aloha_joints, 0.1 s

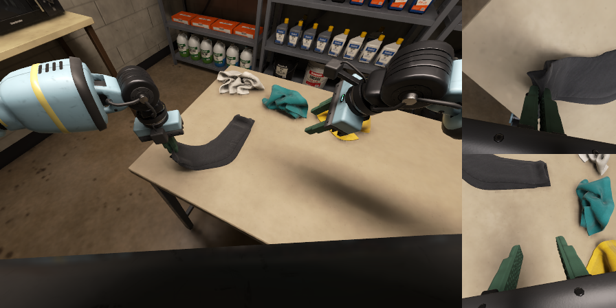R joints 121 64 -95 124 -105 63 -4, 503 -235 1003, 46 25 -85, 85 -41 34, 48. L joints 115 36 -100 98 -90 76 69, 513 155 898, 1 -8 -100, 13 -99 8, 5. Torso joints 430. Base. Head -3 54. Camera 174 -4 1329, 58 -3 -81, -5 -100 0
[1.999, 0.632, -1.753, 1.716, -1.564, 1.319, 1.208, 0.05, 2.118, 1.119, -1.664, 2.172, -1.830, 1.094, -0.064, 0.44, 0.430, 0.000, 0.000, 0.000, -0.051, 0.949]

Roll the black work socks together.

[2.004, 0.623, -1.748, 1.712, -1.558, 1.326, 1.211, 0.06, 2.116, 1.124, -1.664, 2.177, -1.836, 1.087, -0.073, 0.44, 0.430, 0.000, 0.000, 0.000, -0.051, 0.946]
